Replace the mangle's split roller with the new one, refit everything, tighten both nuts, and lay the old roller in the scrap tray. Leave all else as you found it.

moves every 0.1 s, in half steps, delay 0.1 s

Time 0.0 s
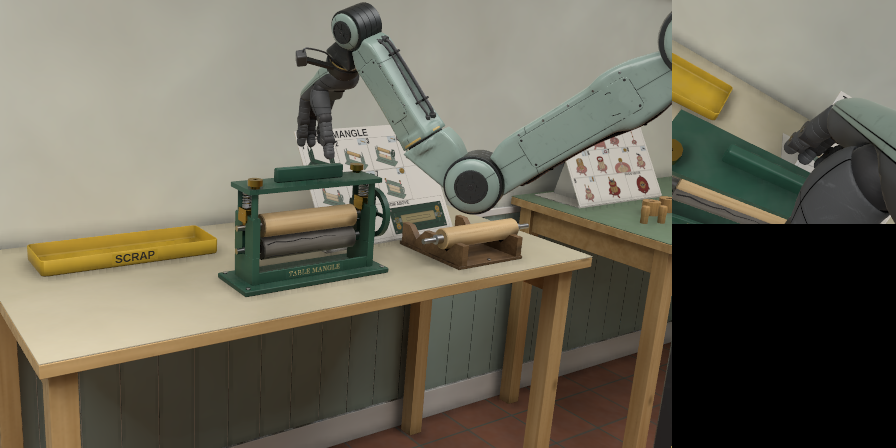C516 R493565624500600500464500593115t519487648i527625649m505626650r484626645e564570576

hold
R500494500
R500482500e500482500
R500466500e502466499
R500454500e500456500
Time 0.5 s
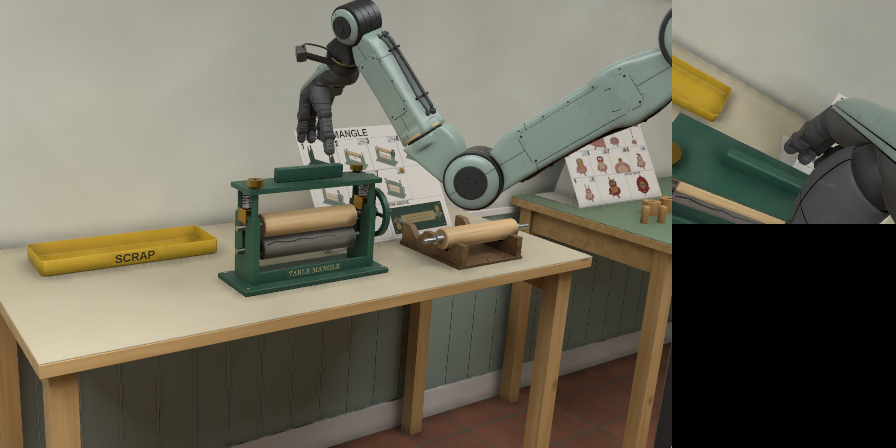C516 R493562624500600500464500593115t519487648i527625649m505626650r484626645e563569576

R502448499e497454502
R500452500e497456502
R500460500e500460500
R500462500e500460500
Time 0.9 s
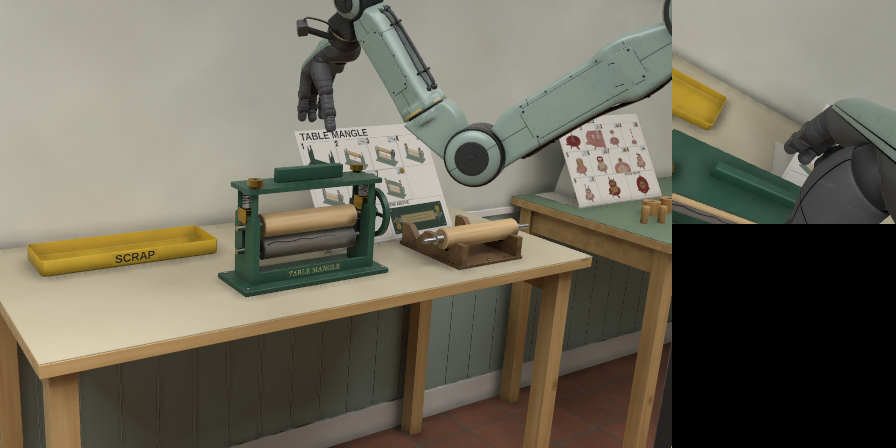C516 R493552624500600500464500593115t519487648i527625649m505626650r484626645e563558576

R500464500e502462499
R501476502e506470498
hold
R500500500
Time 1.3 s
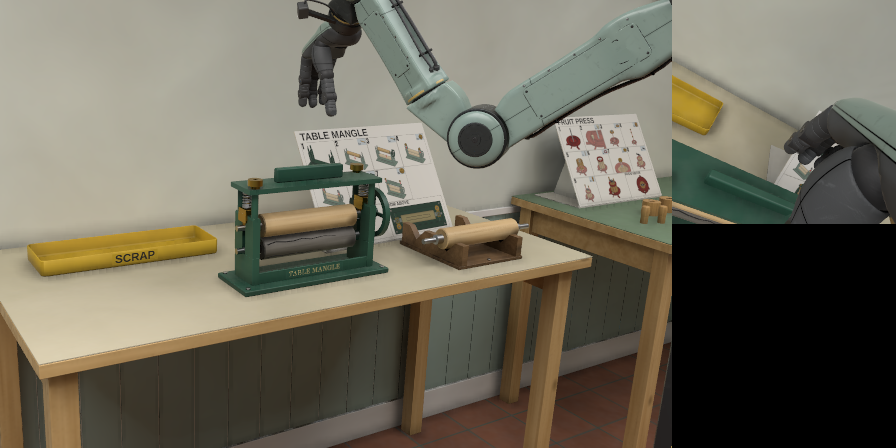C516 R493545624500600500464500593115t519487648i527625649m505626650r484626645e563550576

hold
hold
hold
hold
Ri501500500r500494501
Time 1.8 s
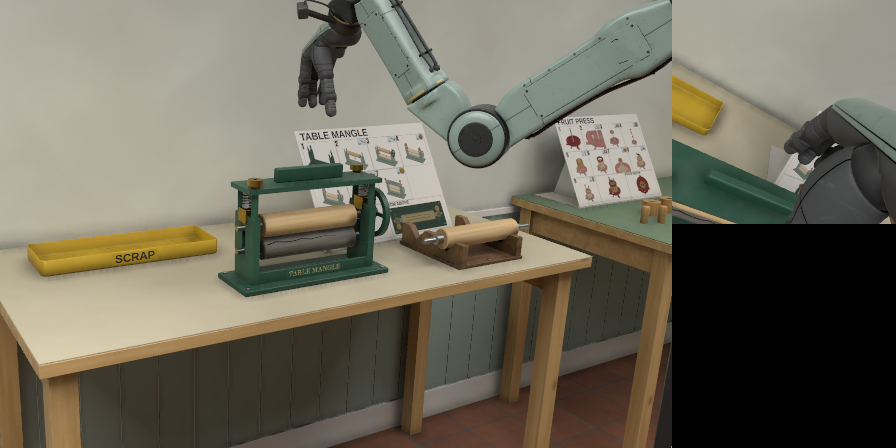C516 R493545624500600500464500593115t519487648i527625649m505626650r484626645e564550576

Ri502500500m501500500r500468498
Ri503500500m502500500r501430472
Rm503500500r503431442
Rr505460441
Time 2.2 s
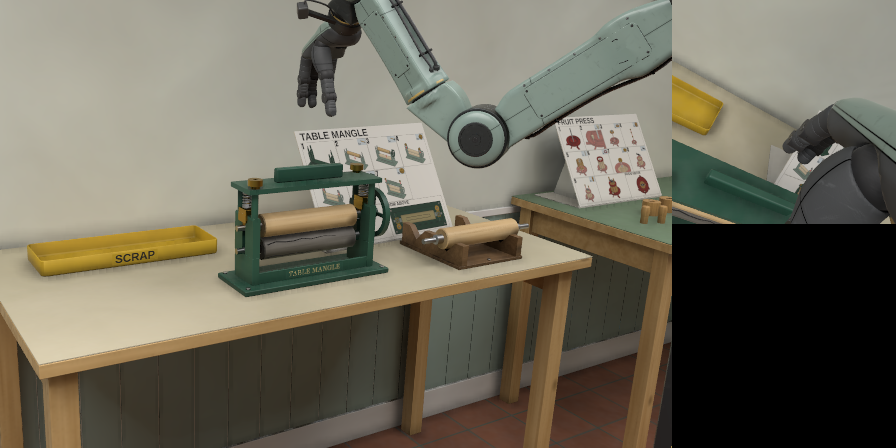C516 R493545624500600500464500593115t519487648i530625649m506626650r480572633e564550576

Rr503489464
hold
Rr500499494
B499500502
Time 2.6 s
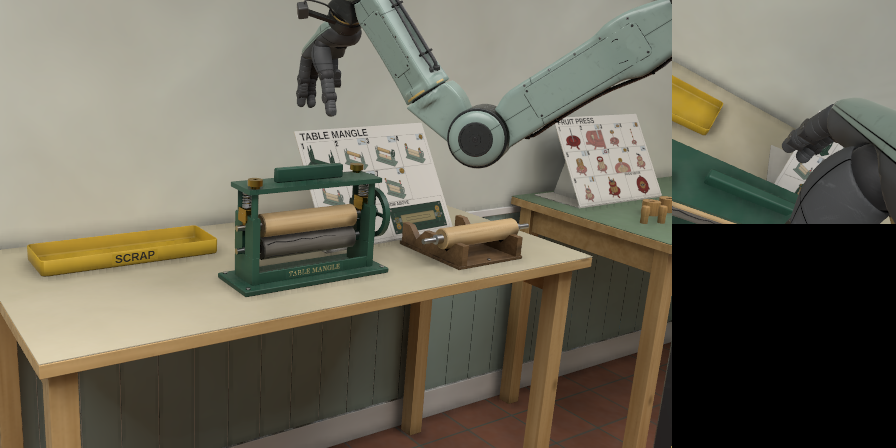C516 R493545624500600500464500593115t519487647i530625649m508626650r487548584e564550576

Rr500501497 B494500508
B486500518
B477499529
R501496490 B470499539
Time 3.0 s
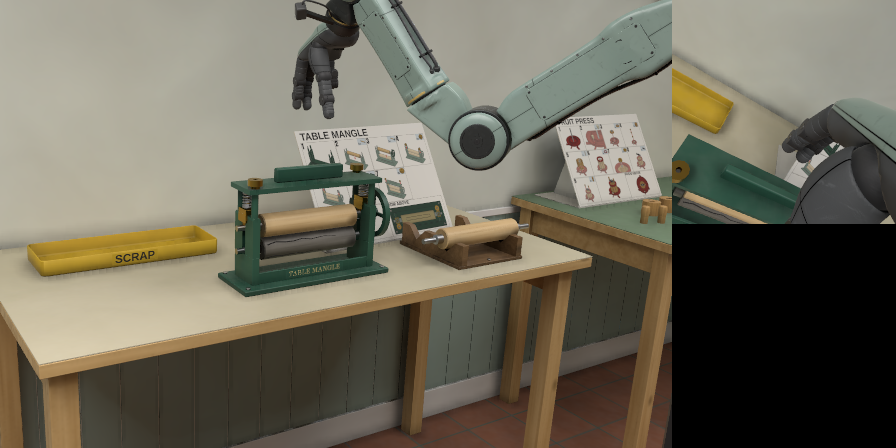C516 R491546615500600499460501592115t519487647i530625649m508626650r487548580e564550571

B464499546
B459498553
R502500499 B456498558
B454497560
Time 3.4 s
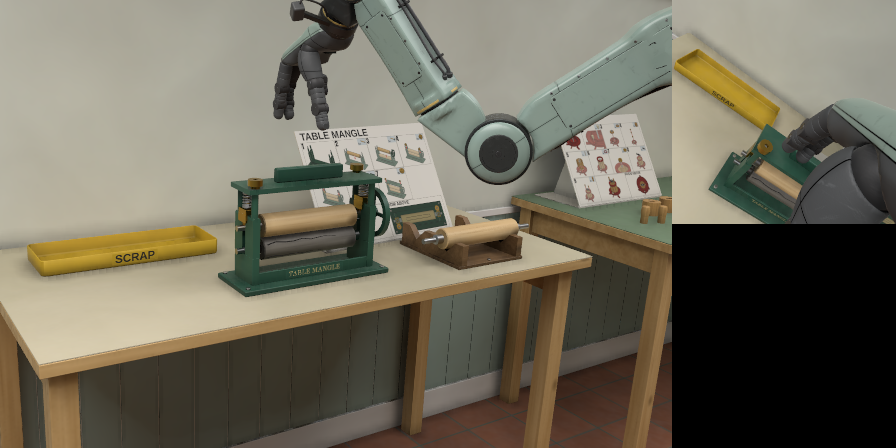C516 R487546574500600500447500585115t519487647i530625649m508626650r487549580e565550545

B452497561
B453497559
R502498501 B456498555
B460498551
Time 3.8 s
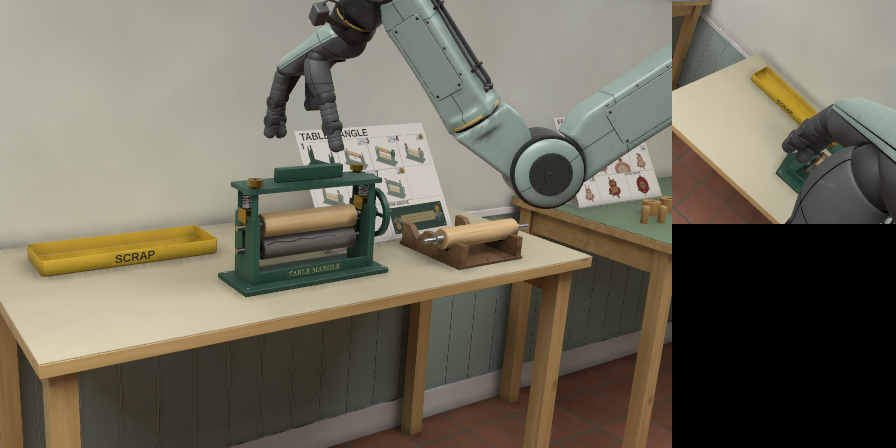C516 R491546524500600500432500573115t519487647i530625649m508626650r487549580e573550510

B465498545
B472499537
B479499526
R499500506 B486499517
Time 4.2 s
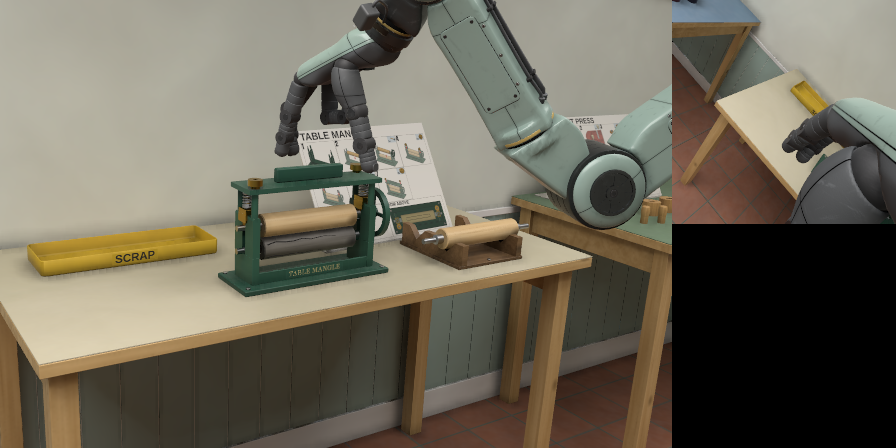C516 R499545491500600500423500564115t519487647i530625649m508626650r487549580e583550486

R499500508 B495500507
B504500506
B512500515
R496504502 B520500527
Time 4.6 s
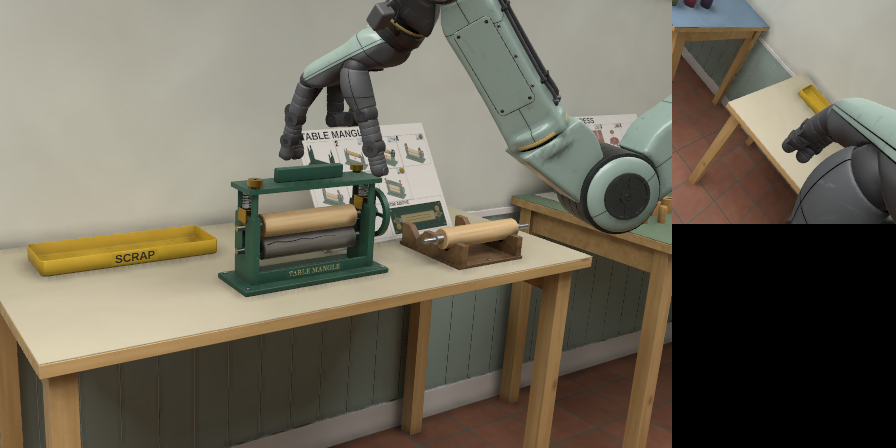C516 R500545486500600500421500561115t519487647i530625649m508626650r487549580e585550481

R496502498 B528501538
B535501547
R498502498 B540502552
B543502557
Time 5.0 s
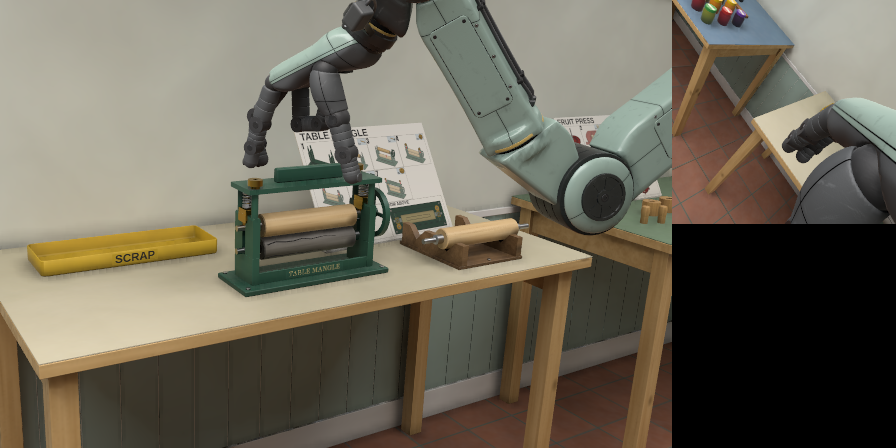C516 R489545472500600500414500552115t519487647i530625649m508626650r487549580e576550478

B546502560
R500500498 B548502562
B548503562
B546503560
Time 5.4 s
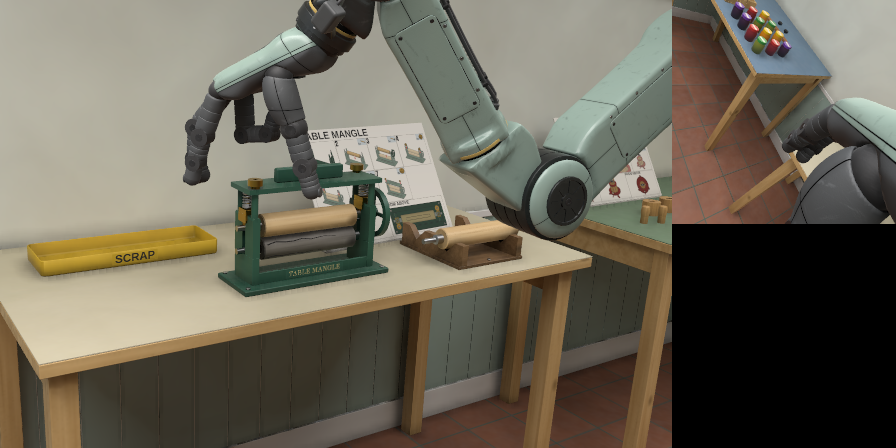C516 R477545448500600500406500535115t519487647i530625649m508626650r487549580e561550471

B543502554
B538502548
B532502542
B525501532
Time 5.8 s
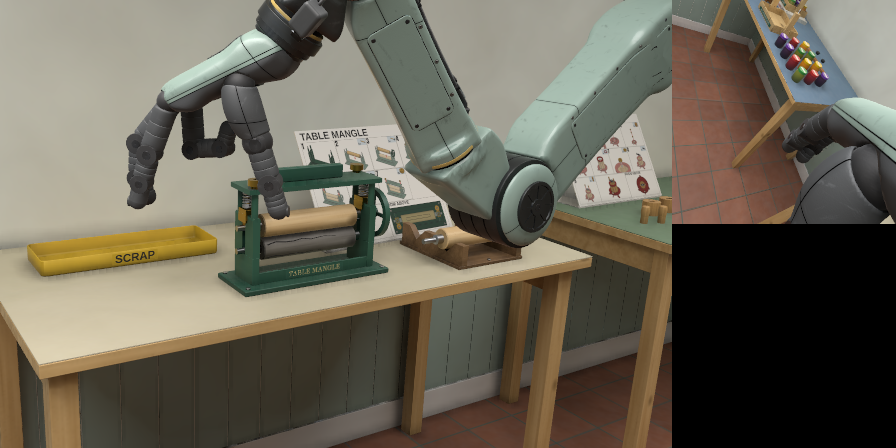C516 R470546426500600500402500519115t519487647i530625649m508626650r487549580e549550461

R502498501 B517501521
B509500512
R503496504
hold
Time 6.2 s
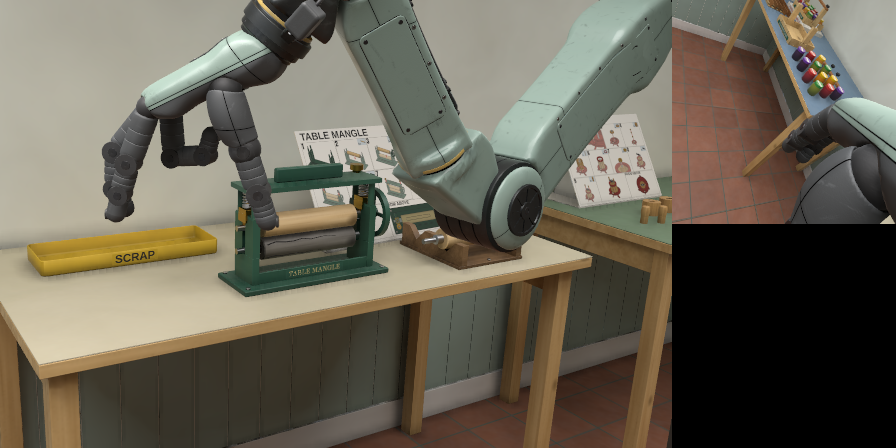C516 R468546418500600500401500513115t519487647i530625649m508626650r487549580e544550457

hold
hold
R497502501
hold
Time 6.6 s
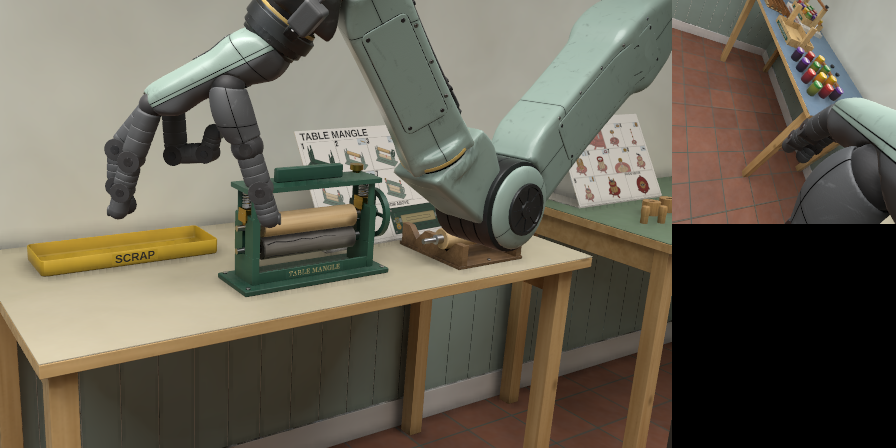C516 R468545418500600500401500513115t519487647i530625649m508626650r487549580e544550457

hold
hold
E493500
E473500
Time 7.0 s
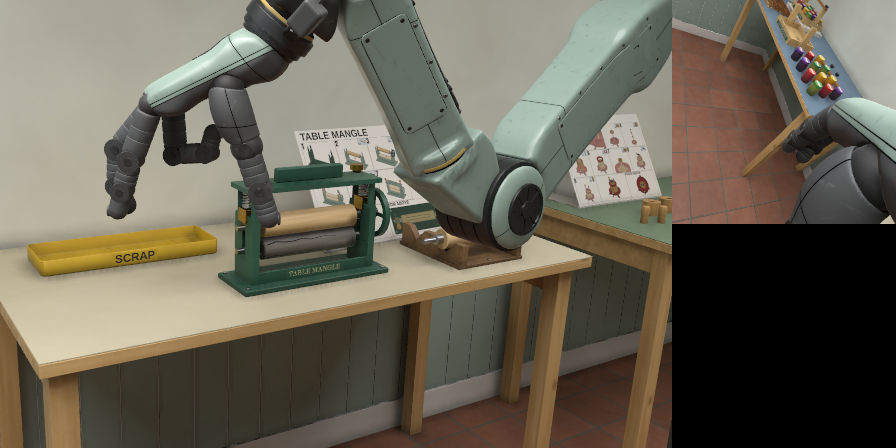C516 R468545418500600500401500513115t519487647i530625649m508626650r487549580e544550457

E444500
E411500
E383500
E363500
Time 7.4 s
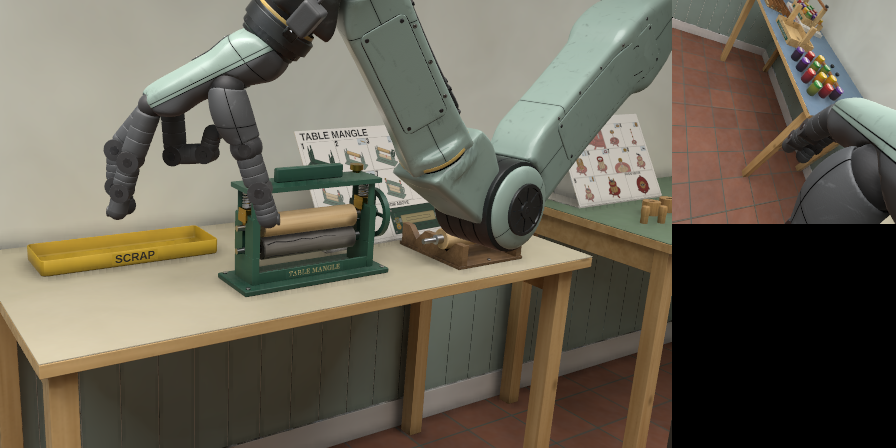C516 R468545418500600500401500513115t519487647i530625649m508626650r487549580e544550457

E352500
E353500
E364500
E386500
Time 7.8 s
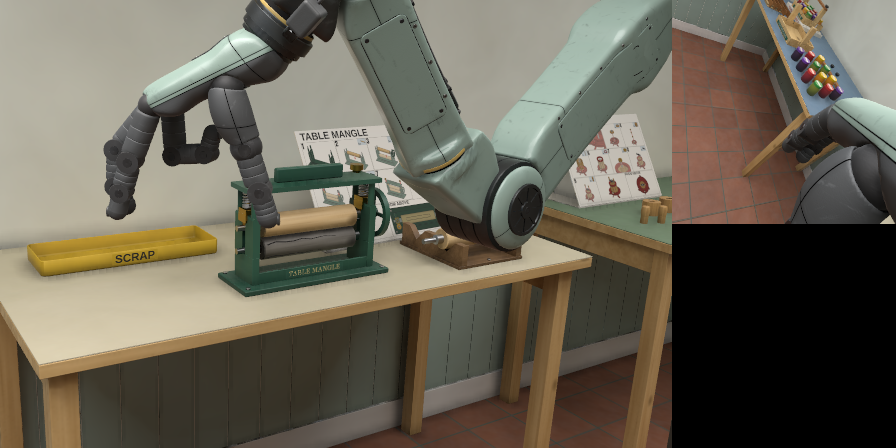C516 R468545418500600500401500513115t519487647i530625649m508626650r487549580e544550457

E416500
E451500
hold
hold
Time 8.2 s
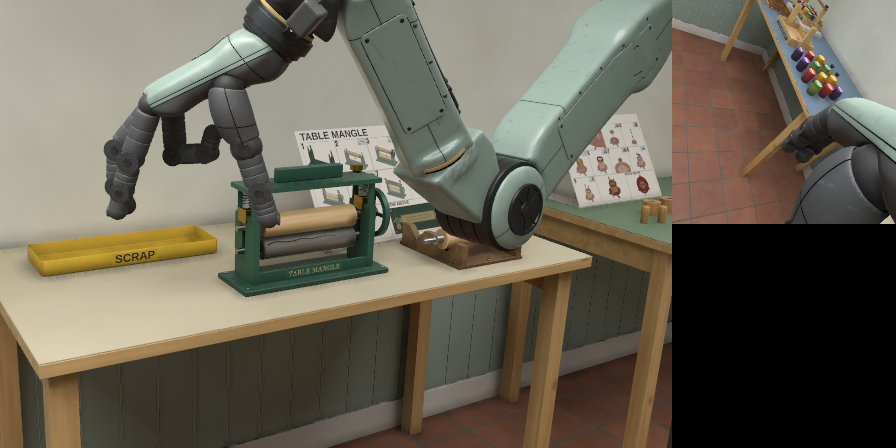C516 R468545418500600500401500513115t519487647i530625649m508626650r487549580e544550457

hold
hold
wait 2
R485502527500502500500t500502501i500496501m500498500
R470504557500504500500t500505501i500492501m500495500
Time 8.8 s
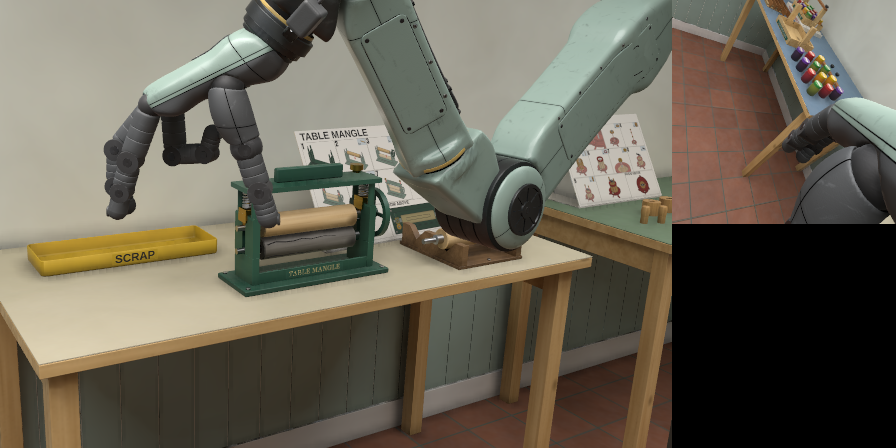C516 R468545418500600500401500513115t519487647i530625649m508626650r487549580e544550457

R460506580500504500500t500508501i500490501m500492500
R452508592500506500500t500510501i500489500m500490500
R450508596500506500500t500510501i500490500m500489500
R452508595500506500500t500507500i500490499m500489500
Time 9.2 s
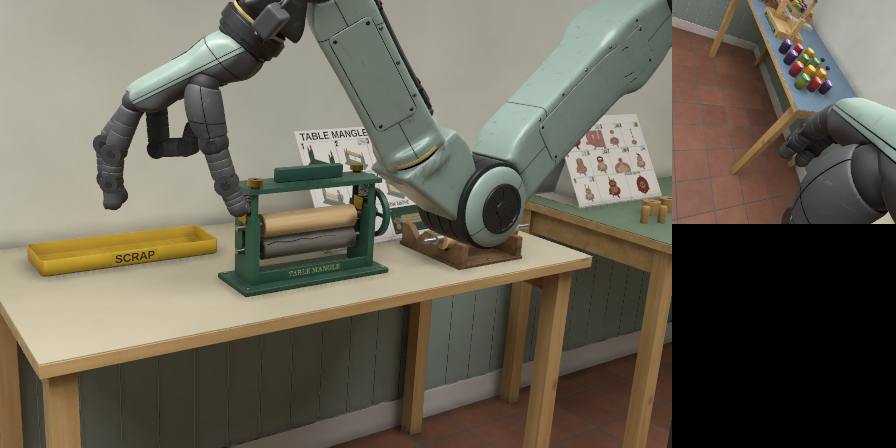C516 R460547434500600500401500517103t520494648i530614650m508618650r487549580e540552466

R454508595500506500500t500505499i500490500m500489500
R456508599500506500500t500503498i500490500m500489500
R460508600500508500500t500506499i500489500m500489500
R463508600501508501500t500508500i500489500m500489500
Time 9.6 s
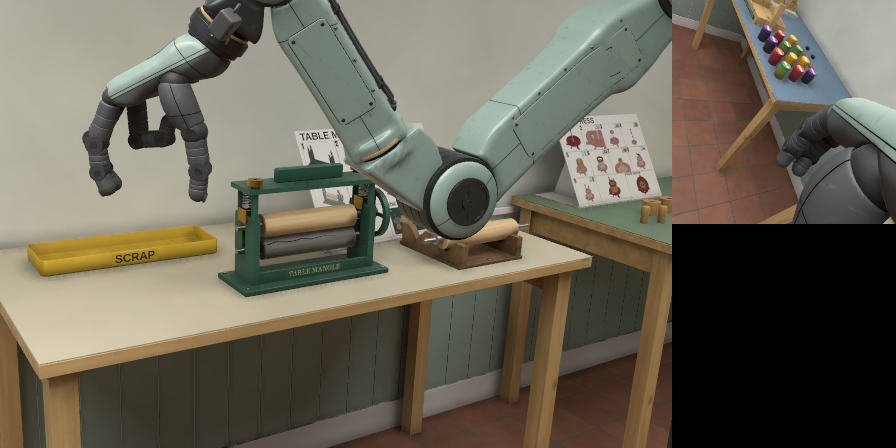C516 R449549456501600500402501521081t520503649i530601650m508604650r487549580e534553478

R467508601501506501500t500510500i500489500m500489500
R472508603500506500500t500511500i500495500m500489500
R476506604500506503500t500511500i500495500m500495500
R480506605500506503500t500511500m500496500
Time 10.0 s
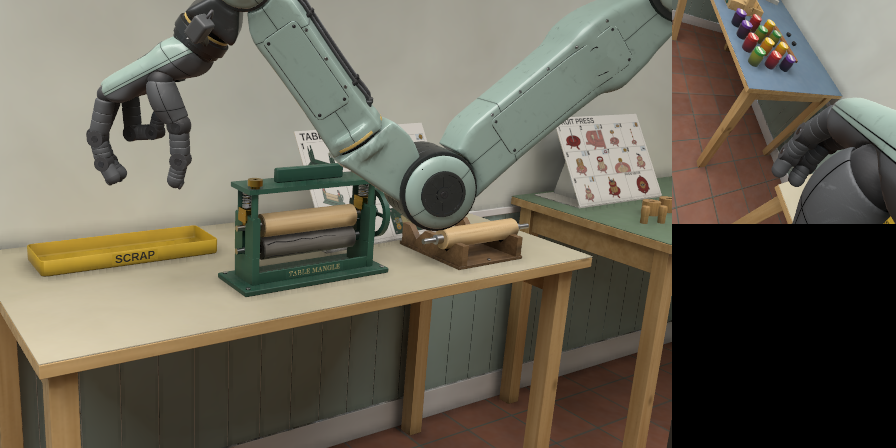C516 R442551479501600500403501526057t520513649i530588650m508590650r487549580e531554490

R484508607500506500500t500499500i500499500m500499500
R487508606500506500500t500510499i500493499m500492499r500500498
R490508606501506501500t500501500i501500500m500499500r499500500
R493508606501506501500t500505500r500500501
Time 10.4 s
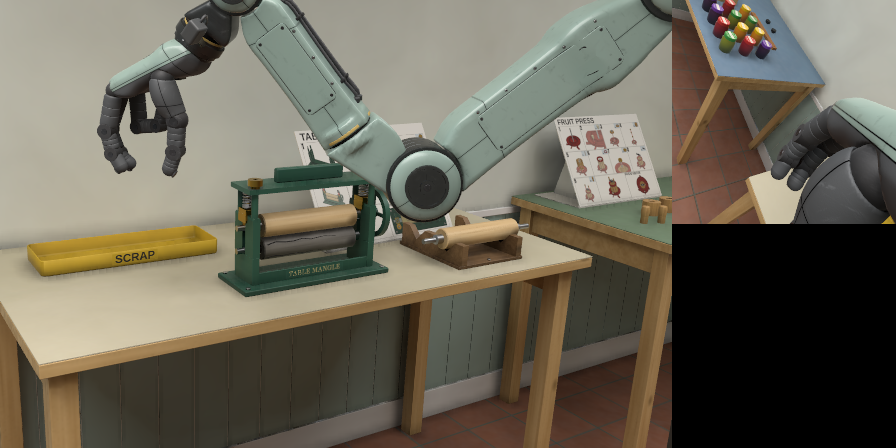C516 R438552503500600499405500530046t520521649i530585650m508586650r487549580e530555503

R497508605500506500500t500502500r500500501
R501508606500508500500t500502500i500501500
R506508607
R511508607501506501500
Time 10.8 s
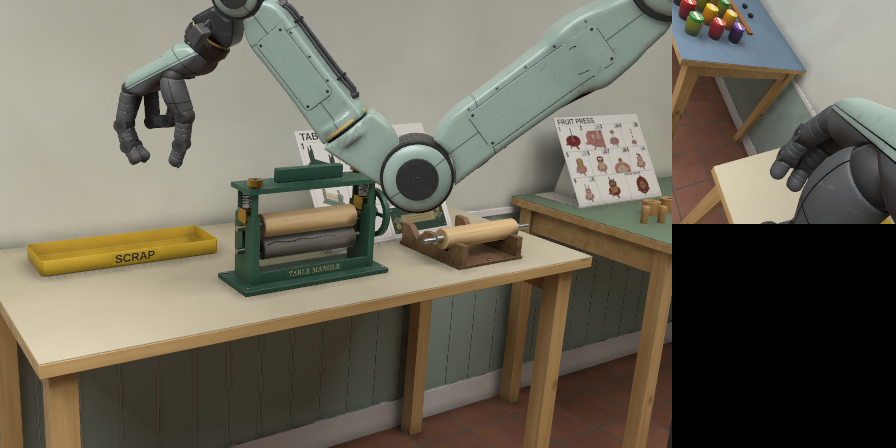C516 R437554527500600499406500535041t520526649i531586650m508586650r487549580e530555515

R516508606501508501500
R520508604500506500500
R521508606500506500500
R523506604500506500500
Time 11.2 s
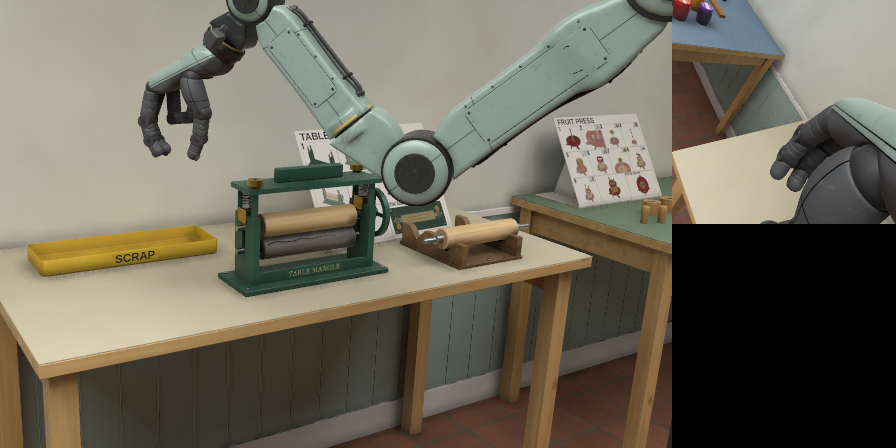C516 R440556550500600499408500539040t520526649i531586650m508586650r487549580e533555527

R527506603501506499500
R531508601503506500500
R535508599501506501500
R540508601500506500500
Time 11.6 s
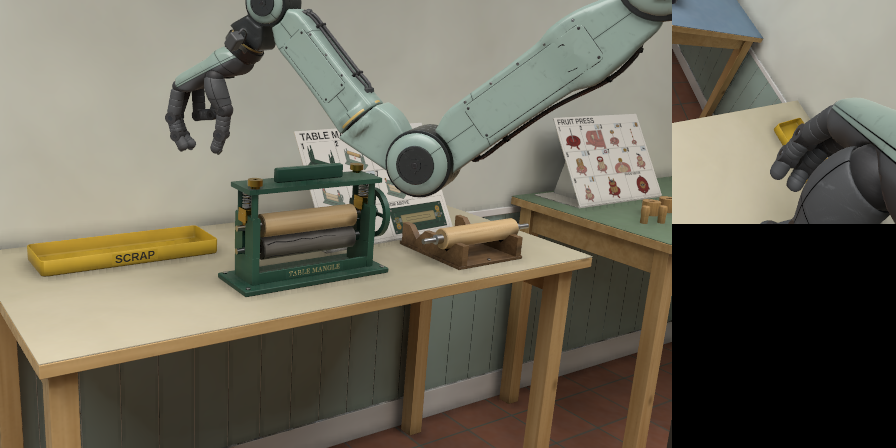C516 R446558574500600500410500543040t520526649i531586650m508586650r487549580e536555538

R544506599500506500500
R548506595500506500500
R549508593501506501500
R552508593501506501500
